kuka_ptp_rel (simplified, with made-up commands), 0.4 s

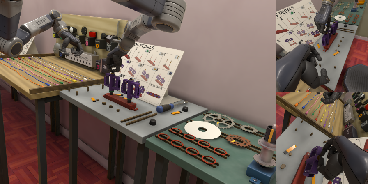R joints 19 70 -101 76 91 -42 -32, 468 56 133, 0 -1 -100, 13 99 -1, 0, tips 17 35 106, 20 56 108, 7 44 69, -10 41 62, -21 40 56. L joints 74 26 -49 93 68 -108 -38, 369 264 179, -32 -34 -88, -72 69 0, 14, tips 18 -27 106, 17 -67 108, 6 -44 74, -10 -40 66, -21 -39 60. Torso joints 693. Base. Camera -260 -757 390, 72 63 -30, 68 -73 9

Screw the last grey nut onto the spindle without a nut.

R: PTP_REL {A1 2.56, A2 -7.94, A3 3.46, A4 10.96, A5 -42.41, A6 -7.13, A7 53.67}
R: SET_thumb({thumb_x -0.5, thumb_y 2.4, thumb_z -0.9})
R: SET_index({index_x -0.3, index_y -2.0, index_z -1.9})
L: PTP_REL {A1 0.16, A2 -0.08, A3 0.01, A4 0.15, A5 0.01, A6 -0.13, A7 -0.03}
